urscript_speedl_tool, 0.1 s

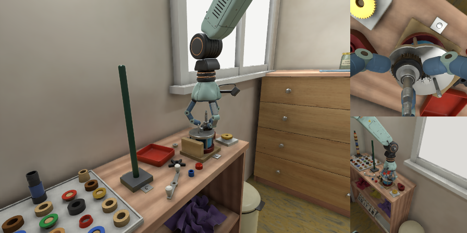R 96 201 559, 0 100 0, -69 0 -72, 40, tips 0 -31 133, 23 13 132, -23 13 132. Base. Camera 289, -1 28 96, 100 5 0

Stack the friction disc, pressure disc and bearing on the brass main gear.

speedl(in_tool([0.002, -0.001, 0.004, 0.00, 0.00, 0.00]), a=5)
rq_move(188)
set_thumb([0.000, 0.020, 0.000])
set_index([0.000, 0.000, 0.000])
set_middle([0.005, -0.011, -0.001])
set_base([0.000, 0.000, 0.00])
